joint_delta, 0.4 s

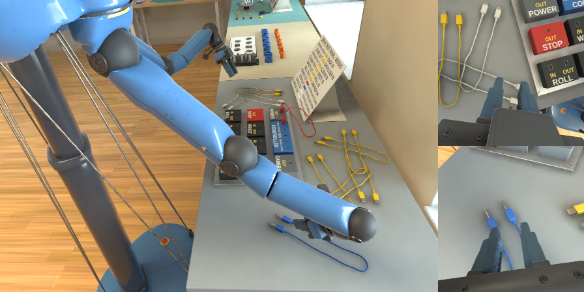R joints 49 45 27 27 -111 36, 437 -483 64, -7 74 -67, 99 10 0, 30. L joints 23 36 73 30 -102 -69, 650 336 180, 26 -42 -87, -82 -57 3, 25. Torso joints 736. Base. Camera 15 -938 807, 30 74 -60, 89 -44 -9

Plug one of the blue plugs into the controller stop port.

R489466547507485512500 L500500499500500500500 B500500500
